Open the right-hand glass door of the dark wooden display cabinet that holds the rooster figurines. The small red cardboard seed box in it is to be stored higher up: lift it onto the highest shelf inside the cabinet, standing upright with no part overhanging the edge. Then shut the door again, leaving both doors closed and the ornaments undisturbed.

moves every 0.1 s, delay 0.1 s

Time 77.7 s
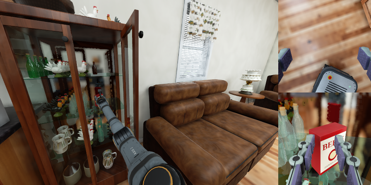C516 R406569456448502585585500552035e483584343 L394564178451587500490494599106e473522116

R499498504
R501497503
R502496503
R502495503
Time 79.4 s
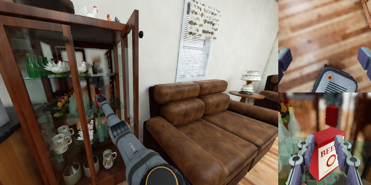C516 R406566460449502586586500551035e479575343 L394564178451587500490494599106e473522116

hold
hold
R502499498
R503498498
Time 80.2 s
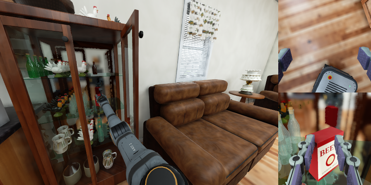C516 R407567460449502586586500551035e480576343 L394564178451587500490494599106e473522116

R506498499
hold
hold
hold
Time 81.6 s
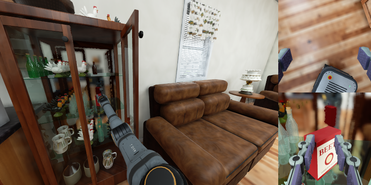C516 R409566460450502586586500550035e481578344 L394564178451587500490494599106e473522116

R495499499
R496499499
R497499500
R500498500
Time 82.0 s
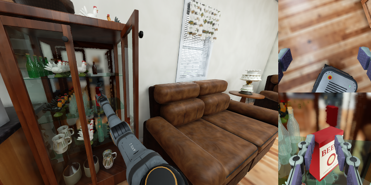C516 R407567460449502586586500551035e480576343 L394564178451587500490494599106e473522116

R503498500
R505498499
R507498499500501500500
R508498499
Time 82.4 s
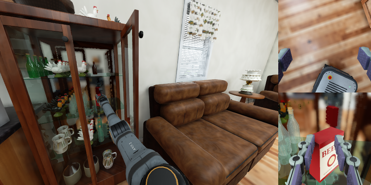C516 R407566461449502586586500551035e480575344 L394564178451587500490494599106e473522116

R509498500
R510499500500501500500
R510499501
R509499501500501500500
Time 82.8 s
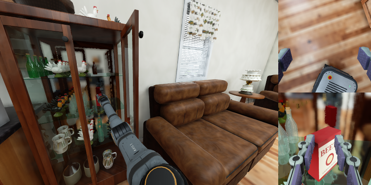C516 R410566461450502587587500550035e482578344 L394564178451587500490494599106e473522116

R509499501
R509498501501502500500
R509498501
R509498502
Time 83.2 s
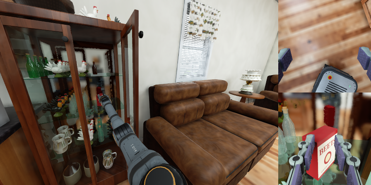C516 R412567462451502587587500549035e483579344 L394564178451587500490494599106e473522116

R509498502500501500500
R508498502
R507499501500501500500
R505499500
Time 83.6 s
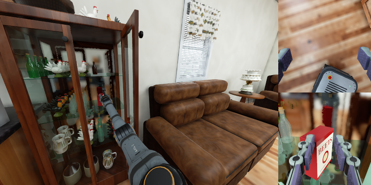C516 R414566462452501588588500548035e484580345 L394564178451587500490494599106e473522116

hold
hold
hold
R502498497499501502500
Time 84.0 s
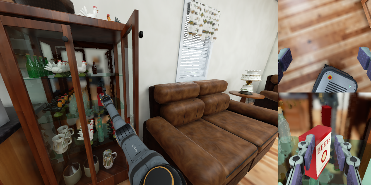C516 R415567463452501588588500548035e485580345 L394564178451587500490494599106e473522116

R503499495498501504500
R504499492496501507500
R505500489494502510506
R505500489491503514500
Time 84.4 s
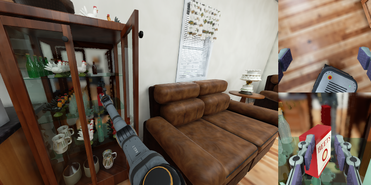C516 R416567461453502588588507546035e487583345 L394564178452587500490494599106e473522116

R503501489490503517510
R502501491488504520500
R500502492488504522504
R500502494487504522500
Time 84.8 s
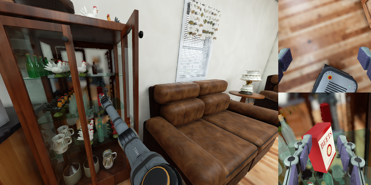C516 R417567459456503590587525542046e489586345 L394564178451587500490494599106e473522116

R499502495487505522503
R499503496487505522500
R498502496487505523503
R498503496487505523500
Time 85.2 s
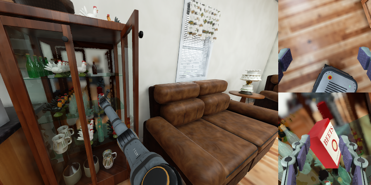C516 R416569458459506591580551533052e488587344 L394564178451587500490494599106e473522116

R498503496487504523500
R498503496487504522500
R498503496487504522504
R498502497487505522500
